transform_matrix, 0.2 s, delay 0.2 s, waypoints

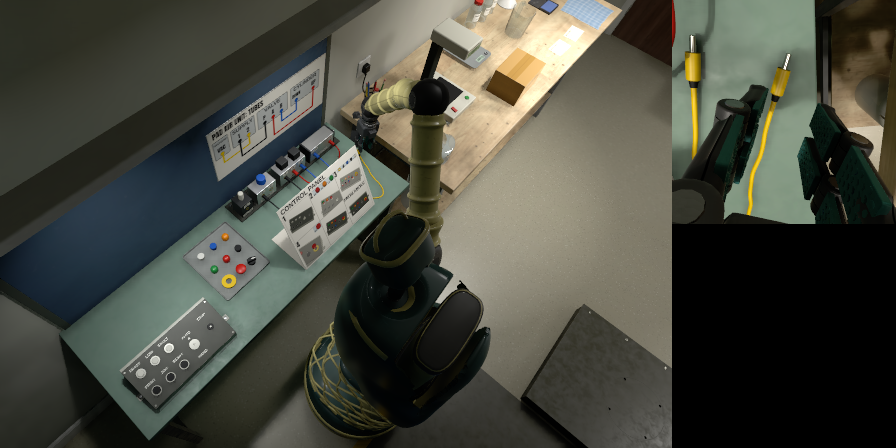R 565 -612 85, 1 0 -100, -43 -90 0, 37. Base. Camera -24 521 1603, 25 -42 -87, -78 -62 8
matrix: 0.905 -0.426 0.007 0.565 -0.426 -0.905 -0.001 -0.612 0.007 -0.002 -1.000 0.085; gripper: 0.037
base: 0.000 0.000 0.000

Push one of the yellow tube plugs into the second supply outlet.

matrix: 0.907 -0.420 0.002 0.569 -0.420 -0.907 0.002 -0.606 0.001 -0.003 -1.000 0.042; gripper: 0.030
